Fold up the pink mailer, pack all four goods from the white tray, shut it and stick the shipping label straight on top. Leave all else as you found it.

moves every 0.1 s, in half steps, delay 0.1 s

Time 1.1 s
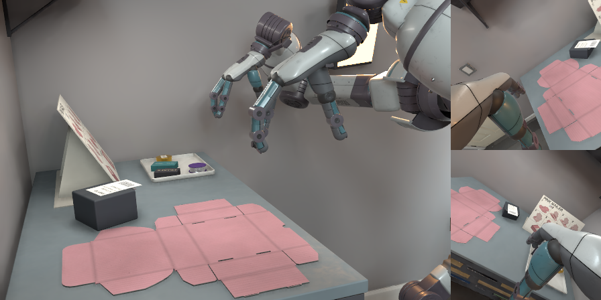C513 R510554609500600499404500473119t521486652i530630654m506630655e564554714 L529543453500600501596500526119t522514652i530370654m506370654e636551407

hold
B500502500
B500508500
B499516500
B499523500
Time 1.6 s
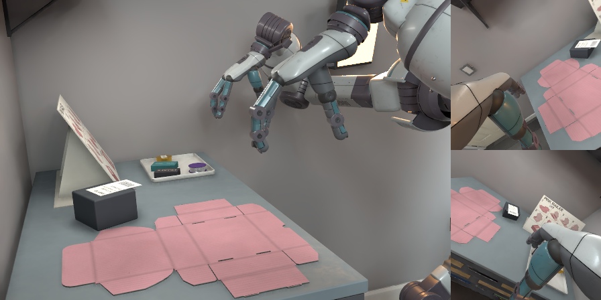C513 R510554607500600499404500473119t521486652i530630654m506630655e564554713 L529543452500600500596500526119t522514652i530370654m506370654e637551406

B499529500
B499532499
B499532499
B499530499
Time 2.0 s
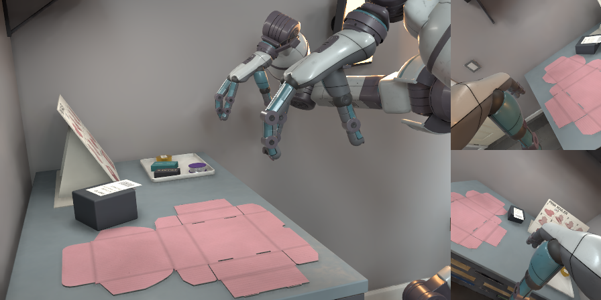C513 R514554595500600499404500473119t521486652i530630654m506630655e568554702 L533543439500600501596500526119t522514652i530370654m506370654e640551395

B499527500
B499521500
B499513500
hold
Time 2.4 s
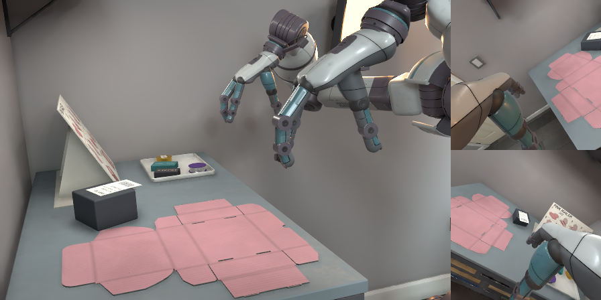C513 R518554584500600500404500473119t521486652i530630654m506630655e572554691 L536543429500600501597500526119t522514652i530370654m506370654e643551384

hold
hold
hold
hold
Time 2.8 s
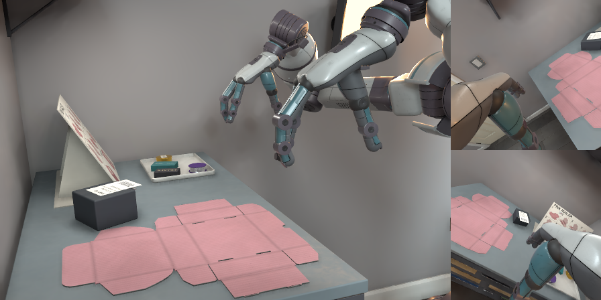C513 R518554585500600499404500473119t521486652i530630654m506630655e572554690 L536543429500600501597500526119t522514652i530370654m506370654e644551383

hold
hold
hold
hold
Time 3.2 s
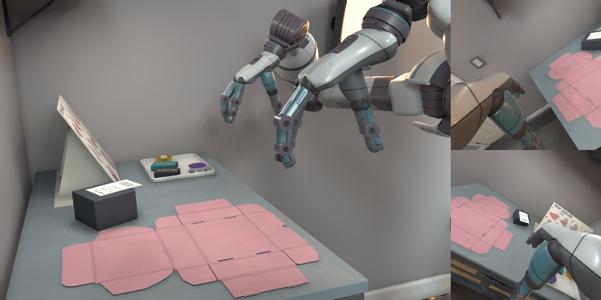C513 R518554585500600499404500473119t521486652i530630654m506630655e572554690 L536543429500600501597500526119t522514652i530370654m506370654e644551383

R500500498
R503502492496500497500
R506504487492502497500
R507506483491502494500
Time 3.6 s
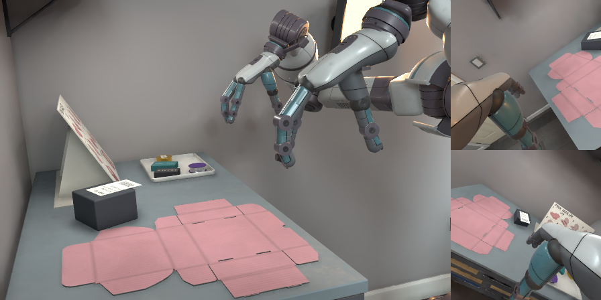C513 R518554584501600497404500473119t521486652i530630654m506630655e572554690 L536543429500600501597500526119t522514652i530370654m506370654e644551383

R510508475487502492500e502498502
R513510470482502489500e505498505
R518510465478504486500e505500505
R521510459476506484500e502498500
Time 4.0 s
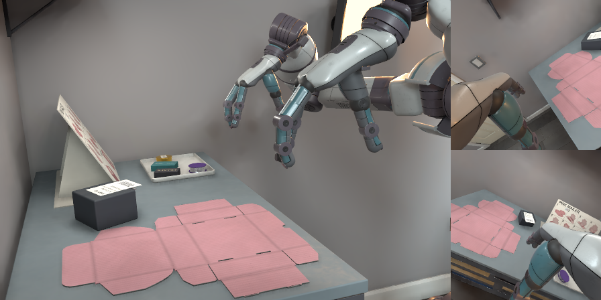C513 R521556579506599489403503475119t521486652i530630654m506630655e572554690 L536543429500600501597500526119t522514652i530370654m506370654e644551383

R525508452473508481500e502496500
R529508448470510476500e504500503
R534506447466510472500e504506503
R536502443465512467500e503506505
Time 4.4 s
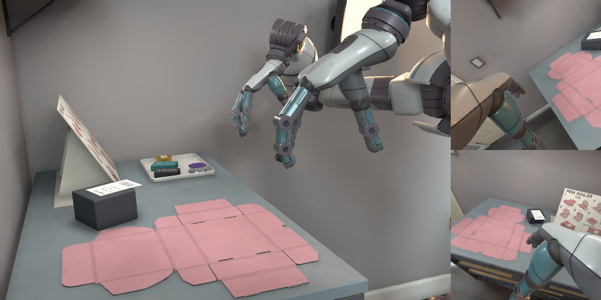C513 R528557566521592466403515479119t521486652i530630654m506630655e572554690 L536543429500600501597500526119t522514652i530370654m506370654e644550383

R537500441462516463500e504500501
R539492440461518457500e505502505
R543490441462520453500e505502505
R541484442461522446500e505504505
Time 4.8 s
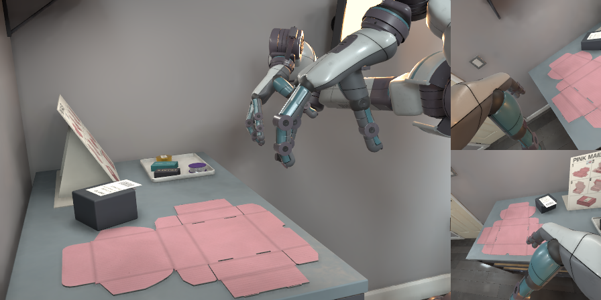C513 R537556553540570441409538483119t521486652i530630654m506630655e573555691 L536543429500600501597500526119t522514652i530370654m506370654e644551383

R538478444460524440500e506502503
R534472447461526434500e506500503
R529468452463526431500e507502507
R522466457464528425500e506502503
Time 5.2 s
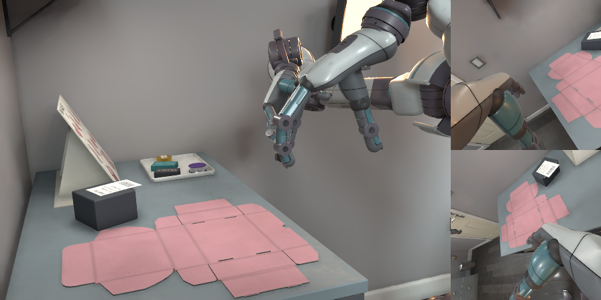C513 R545549540550529418431570483119t521486652i530630654m506630655e573555691 L536543429500600501597500526119t522514652i530370654m506370654e644550383

R513464462467530419500e505504505
R502462466468530415500e505504505
R493464470469530409500e505504505
R484464475472530406500e502504500
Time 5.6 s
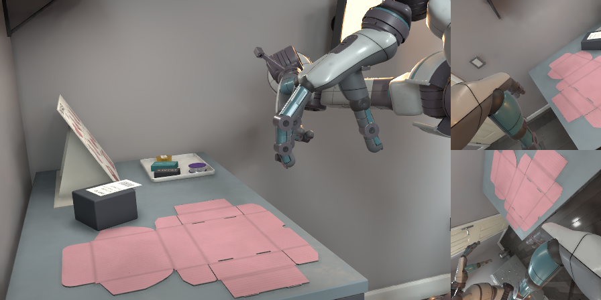C513 R547539531533482407477594474119t521486652i530630654m506630655e574556692 L536543429500600501597500526119t522514652i530370654m506370654e644551383

R474464477472530404500e500504500
R464460475468530403500e495500495
R454454476466528403500e488502490
R447454477466526407500e482502487
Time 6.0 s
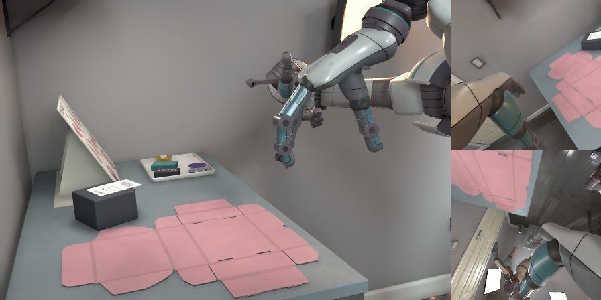C513 R539529526488453412535580452119t521486652i530630654m506630654e574556691 L536543429500600501597500526119t522514652i530370654m506370654e644550383

R445458478465524411500e477500480
R442466482465522413500
R442476486467522413500
R441488490466520415500
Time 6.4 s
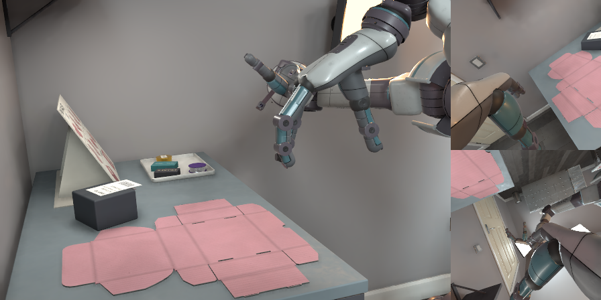C513 R526522523447455428562537431119t521486652i530630654m506630654e569556687 L536543429500600501597500526119t522514652i530370654m506370654e644550383

R444500492468520417500
R446514495468520417500e478496478
R450522497469520420500e479488478
R454528498471520424500e479496480
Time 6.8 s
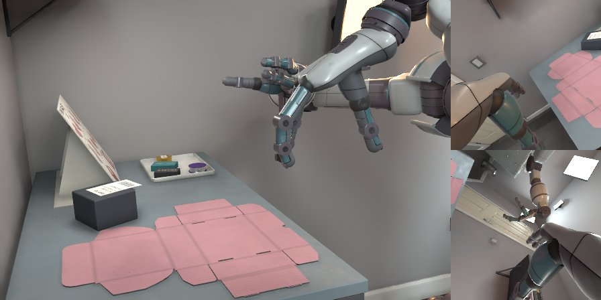C513 R511524521416490448553473420119t521486652i530630654m506630654e564555682 L536543429500600501597500526119t522514652i530370654m506370654e644551383

R460536499472522428500e479494480
R465544502472524430500e479494478
R471544503473524434500e481494480
R477548506476524439500e483494481
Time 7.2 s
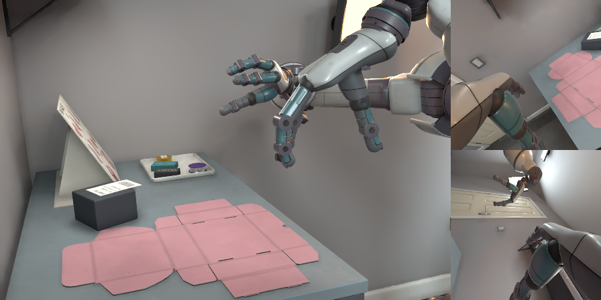C513 R503534522413528460515436424119t521486652i530630654m506630654e560553678 L536543429500600501597500526119t522514652i530370654m506370654e644551383

R483546507477524443500e483492479
R487548506481524448500e483494481
R490546508482524452500e485492481
R494544509483524458500e487490483
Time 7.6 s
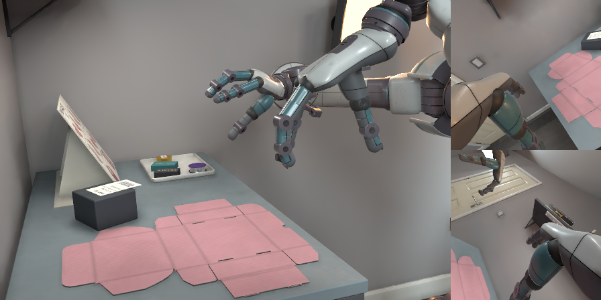C513 R499546524424556467474427436119t521486652i530630654m506630654e556552674 L536543429500600501597500526119t522514652i530370654m506370654e644551383

R498542510486522463500e489492484
R500538510488522465500e489490484
R500536510491520470500e490494488
R503532509492518474500e490494486
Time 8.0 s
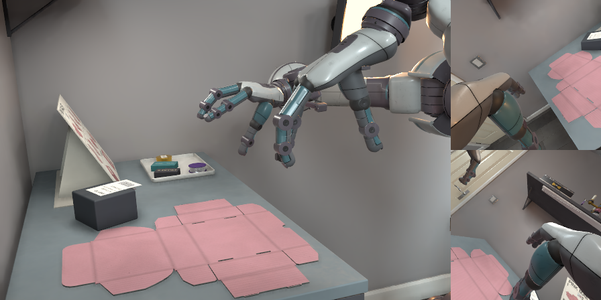C513 R499555526437572471445432451119t521486652i530630654m506630654e554551671 L536543429500600501597500526119t522514652i530370654m506370654e644550383

R503526509494516479500e492494488
R505520509495514483500e494496491
R505516507496512487500e494494489
R503512505498510489500
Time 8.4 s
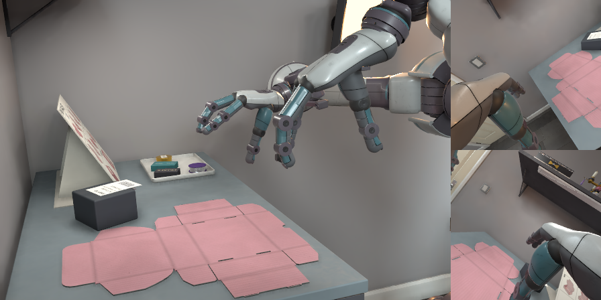C513 R500560528445579474431439460119t521486652i530630654m506630654e552550668 L536543429500600501597500526119t522514652i530370654m506370654e644551383

R501508504499506494500
R500506502499502496500
hold
hold
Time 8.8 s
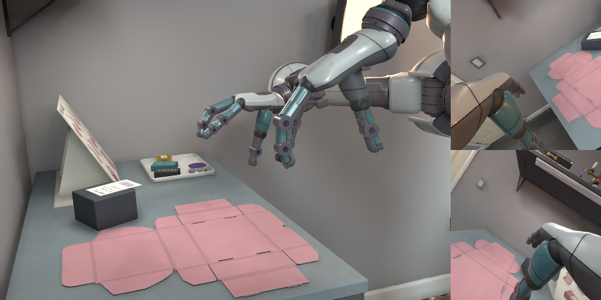C513 R501563529448582475426442465119t521486652i530630654m506630654e552550668 L536543429500600501597500526119t522514652i530370654m506370654e644551383

hold
Re498514498
Re497538493
R500502500e496554489
Re497558485
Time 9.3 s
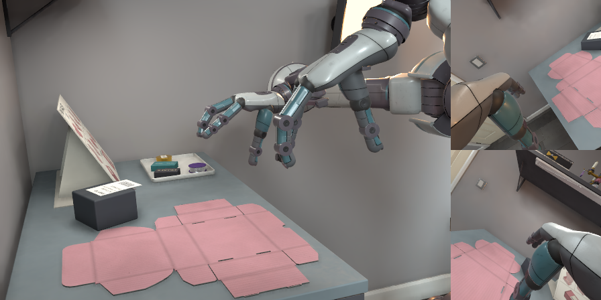C513 R501562529448582475426443465119t521486652i530630654m506630654e551553667 L536543429500600501597500526119t522514652i530370654m506370654e644551383

Re497562483
Re499560484
Re499562482
Re498562475
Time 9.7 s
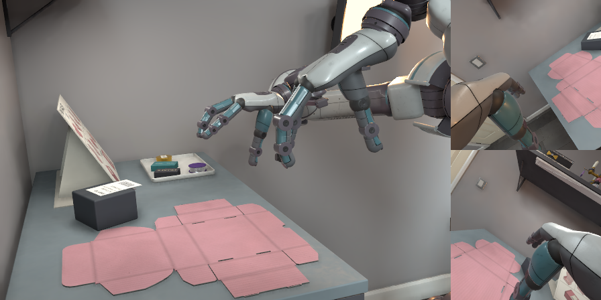C513 R501563529449582475426443465119t521486652i530630654m506630654e551566664 L536543429500600501597500526119t522514652i530370654m506370654e644551383

Re500564476
Re501564470
Re503566470
Re504566466
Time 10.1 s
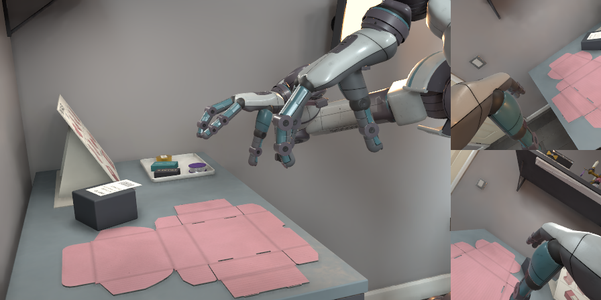C513 R501562529449582475426443465119t521486652i530630654m506630654e551579659 L536543429500600501597500526119t522514652i530370654m506370654e644551383

Re505568460
R500502500502502500500e506568456
Re506566452
Re509566451
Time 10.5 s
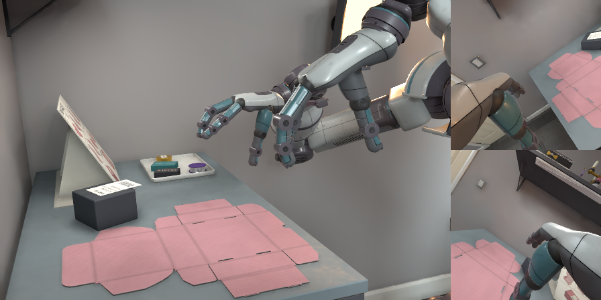C513 R501563529449582475426443464119t521486652i530630654m506630654e552594651 L536543429500600501597500526119t522514652i530370654m506370654e644550383

Re510566445
Re512566443
Re515564440
Re517562438
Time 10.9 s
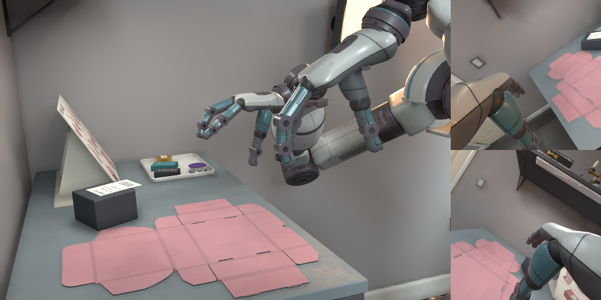C513 R501563529449582475426443464119t521486652i530630654m506630654e554608640 L536543429500600501597500526119t522514652i530370654m506370654e644551383

Re518560434
Re520558430
Re521554427
Re524550423
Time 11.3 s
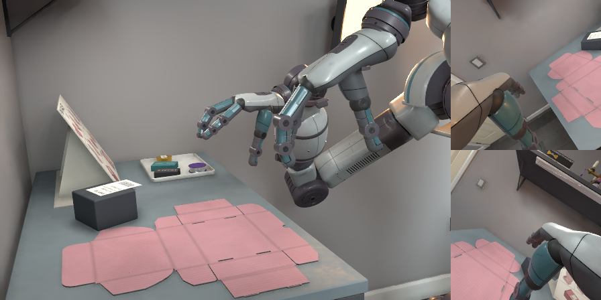C513 R501563529448582475426443465119t521486652i530630654m506630654e558621626 L536543429500600501597500526119t522514652i530370654m506370654e644551383

R500502498e524548421
Re522536435
hold
hold
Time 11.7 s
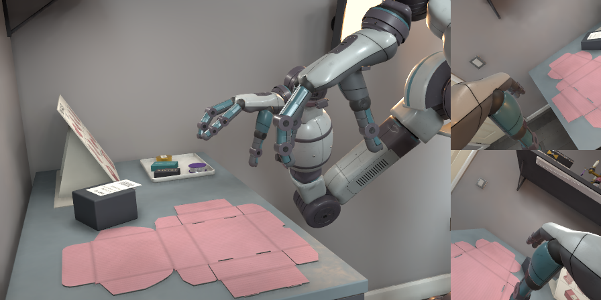C513 R501563529448582475426443465119t521486652i530630654m506630654e563631611 L536543429500600501597500526119t522514652i530370654m506370654e644551383

hold
hold
hold
B499499500
B497495498
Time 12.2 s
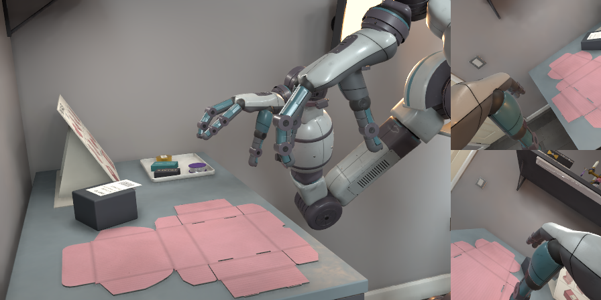C513 R501563529448582475426443465119t521486652i530630654m506630654e564631610 L536543429500600501597500526119t522514652i530370654m506370654e644550383

B492487495
B487479491
B483473489
B481470487
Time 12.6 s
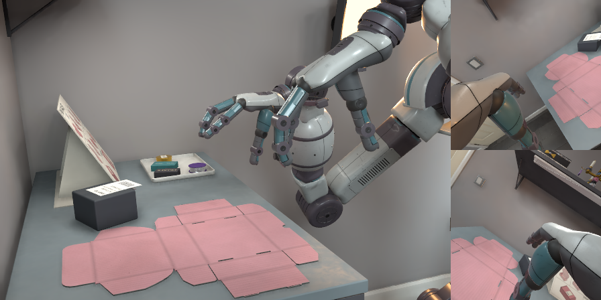C513 R502563536448582477426443466119t521486652i530630654m506630654e566631617 L536544436500600501597500525119t522514652i530370654m506370654e643551389

B480469487
B481470487
B483473489
B487478491
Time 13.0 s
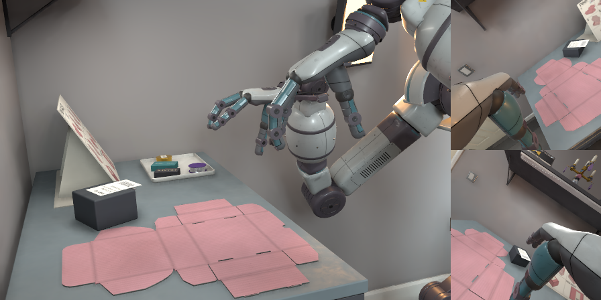C513 R506563556447582478425443468119t521486652i530630654m506630654e573631636 L536543455500600501598500522119t522514652i530370654m506370654e641550405

B491485494
B496493497
hold
hold
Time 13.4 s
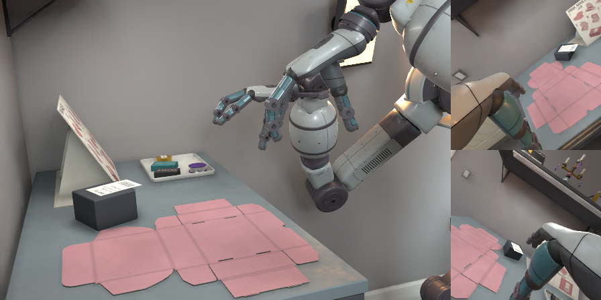C513 R509562571446582479424442470119t521486652i530630654m506630654e577631647 L537543469500600500598500519119t522514652i530370654m506370654e641550414

hold
hold
hold
hold
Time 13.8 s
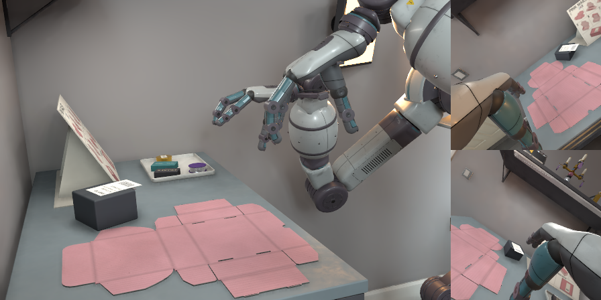C513 R508563570446582479424443470119t521486652i530630654m506630654e577631646 L537543468500600501598500519119t522514652i530370654m506370654e641550414

hold
hold
Lt500503499i500496498m500499499
Lt499512495i500484492m500491495
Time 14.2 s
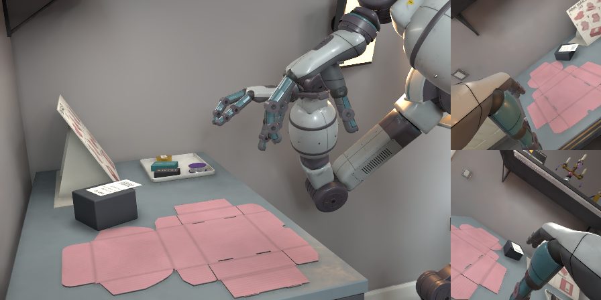C513 R508563570446582479424443470119t521486652i530630654m506630654e577631646 L537543468500600501598500519119t522514652i530370654m506370654e641550414

Lt500522487i500478486m500483489
Lt500525483i500476481m500474482
Lt501520483i500483484m500481485
Lt502511489i500490489m500490490
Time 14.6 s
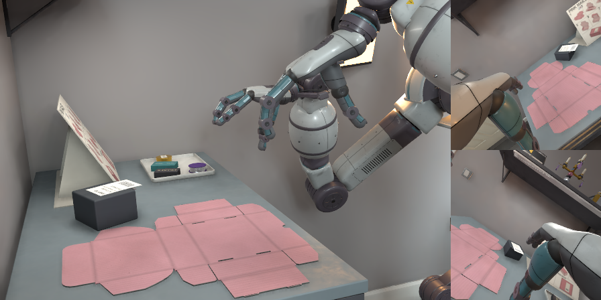C513 R508563570446582479424443470119t521486652i530630654m506630654e577631646 L537543468500600501598500519119t521534641i530350641m506354644e641550414

Lt499505494m500494493
Lt499502498
hold
Rt500497499i500504498m500501499
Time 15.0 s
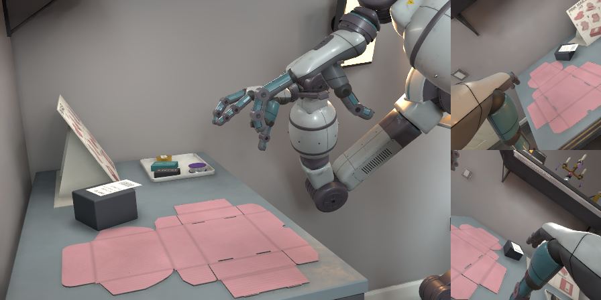C513 R508563570446582479424443470119t521486652i530630654m506630654e577631646 L537543468500600501598500519119t522544630i530341630m506341632e641550414

Rt500488495i500515493m500508496
Rt500478487i500524484m500519488
Rt501475483i500524481m500522485
Rt503480483m500521483
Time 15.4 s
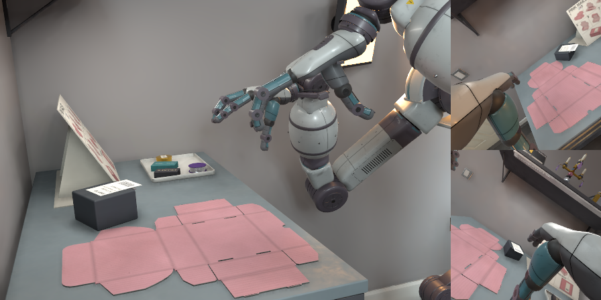C513 R508563570446582479424443470119t522475647i530642647m506638650e577631646 L537543468500600501598500519119t521545630i530340630m506340631e641550414

Rt499489489i500509490m500511490
Rm500508492
hold
R498500500t500501500i500499501m500498501 L498502500t500499500i500501501m500501501
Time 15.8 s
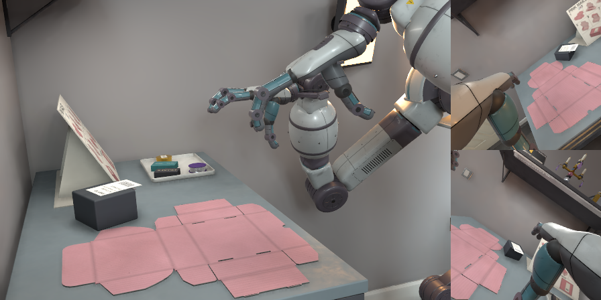C513 R508563570446582479424443470119t523456631i530658632m506657635e577631646 L537543468500600501598500519119t521545630i530340630m506340631e641550414

R483508488503502490500t500505503i500495505m500493506 L483518490500498498500t500495504i500504505m500504505
R460516474508502477500t500508508i500492508m500490510 L464540480500496496500t500492508i500508508m500508508
R442524462511504467500t500511510i500489510m500489510 L447558470501496494500t500489510i500510510m500510510
R434528457512504463500t500512509i500489509m500489509 L439568466503494492500t500489508i500511509m500511509
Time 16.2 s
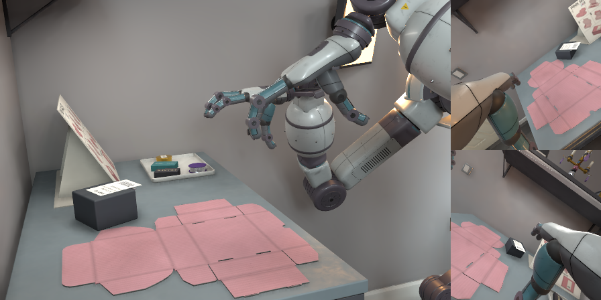C513 R505564568453586482419450469119t521460633i530655635m506654638e573628643 L533547466501600501598499521119t521541634i530344635m506343635e639552415

R434528457512504461500t500511507i500488509m500488508e449438449 L439568466503494492500t500489507i500512509m500511509
R436528459514504461500t500508505i500489508m500488508e445424472 L441566468501494494500t500491505i500512508m500512508
R436528459514506463500i500488508m500488507e448418481 L441566468500494496500i500512508m500512508
R434530459512506463500t500503502i500488507m500490506e451414483 L439568468501494494500t500497502i500511507m500512507
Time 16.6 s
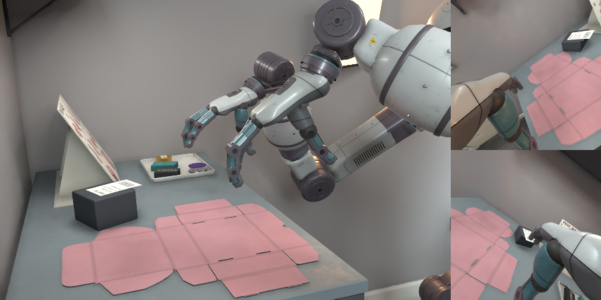C513 R492571559479598492408478468119t521473644i530641647m506640649e562614633 L521561459507600503597492524119t521528644i530358646m506357647e634557417

R436536459512504463500t500502501i500494503m500496502e455412487 L439570466501494494500t500498501i500511506m500511505
R438542461511504467500t500504502i500495502m500497501e460416494 L443572468498494496500t500497502i500512504m500511503
R454552473506504477500t500507504i500498501e476444504 L454574475498496498500t500494503i500512502m500511501
R473558485501502486500t500509505e493486507 L469576485500498498500t500491505i500510500m500511500
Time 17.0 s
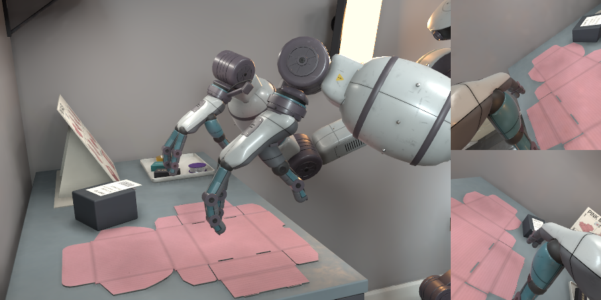C513 R480579551507600503405507471119t521477647i530631653m506631654e552595629 L508576452512599504595487529119t521523646i530371654m506371654e627561421

R488556495t500504501i500497501m500498501e505516509 L487570493500498500500t500490505i500505500m500505500
R498546500t501500500i500499500m500500501 L496556498t500489504i500505500m500505500
R502526500500500502500t500501501 L500532500t500490502m500504500
Rm500501500 Lt500492501
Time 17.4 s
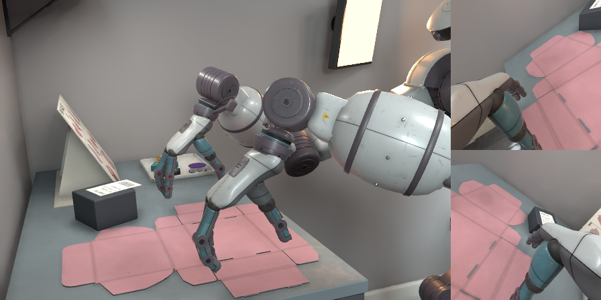C513 R476589549514599504405514472119t521484650i530628654m506629654e552595631 L504590450514599504594485530113t521514651i530381654m506381654e627567422

R500500500t500504502 Lt500493500
Rt500510502i500495502m500496500 Lt500494500
R500502500t500501501i500502500m500500499 L500502500t500495501i500503500m500502500
R498518502t500502501i500501500m500499500 L500516500t500498500i500501500m500500501
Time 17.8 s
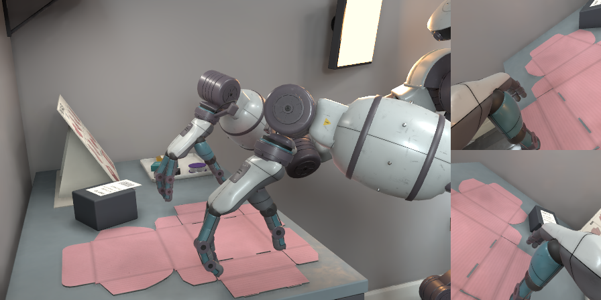C513 R476591549513599504405514472119t521487652i530629654m506629655e552596631 L504593450513599504594486530097t521502653i530384654m506384654e627567422

R496538502t500497500i500501500 L500534500t500499500i500499500m500499500
R496544502t500498500i501500500m500501500 L500542500500498500500i500498500m500499500e508510497
R498536500i500499500 L500534502i500499500
R512520497500498500500i500501500 L509520511500500500500
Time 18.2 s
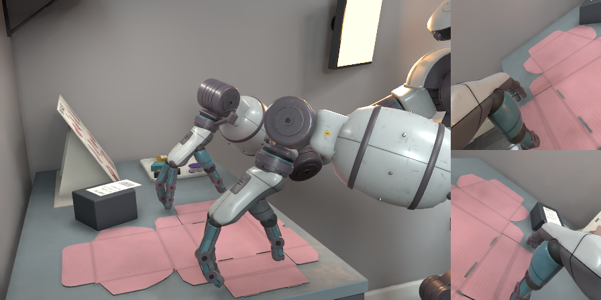C513 R476598549513599504405514472119t521487652i530629654m506629655e554599632 L504598450513599504594486530095t521500653i530384654m506384654e628569421

R529508493 L520508522500502500500
R545506497500498498500 L534502524
R554506505m501498501 L548500519
R557506512 L555500514
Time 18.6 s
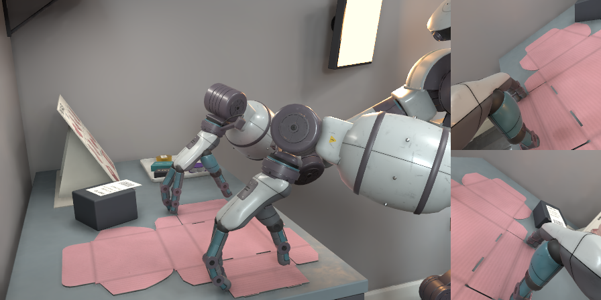C513 R481600549512599504405512471119t521487652i530630653m505632654e556603633 L508601454513599504594487530095t521500653i530384654m506384654e631570420

R555504512m501496501 L553500513
R549504511 L545500511
R541504510i500499500m500495501 L539500510e529490487
R533504507 L531502507
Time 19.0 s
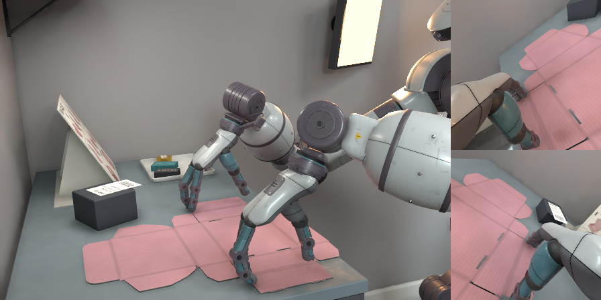C513 R492600551511599504405512471119t521486652i530630653m506632654e559608637 L519601457513599504595487530095t521500653i530384654m506384654e640570416

R528504505m500495502 L523500506
R518506504i500499500 L514502503
R508504501 L504500502
R503480494500500500500i500501500m500495501e492486497 L488478497506498499500
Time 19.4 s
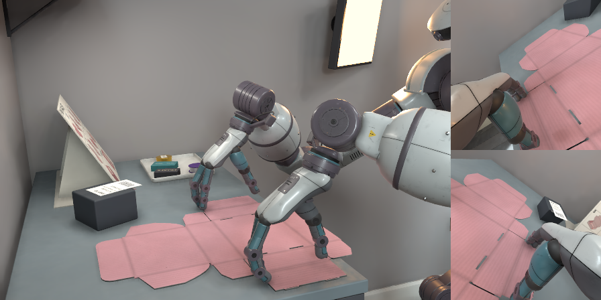C513 R497599552511599504405512471119t521486652i530629653m506631655e560610639 L525601458513599504594487530095t521500653i530384654m506384654e644569414

R505450486498500504500i500501500e480464502 L473452489514494497500
R531438471494500519500m500500499e482464520 L462450480526490499500
R565452456488498537500m500503499e500496522 L454472475540484498500
R586464446485498545500e515526514 L451488473549480497500
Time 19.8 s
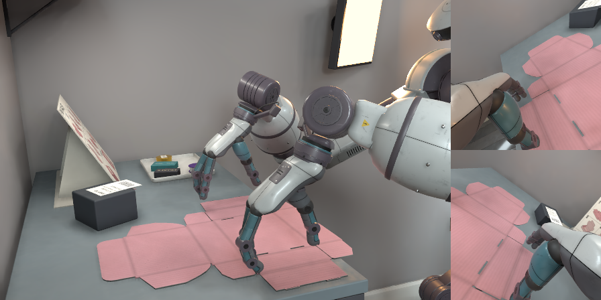C513 R500591549505600502405505471119t521486652i530630653m506627655e557605641 L520593456514598515593482532095t521500653i530384654m506384654e641568416

R588468443485500547500e518530500 L451494473549480497500
R586470442485500547500e517528492 L451494473548480499500
R586470444485500549500e513526487 L452496475548480499500
R586474443485498547500e519536474 L452498477548480499500
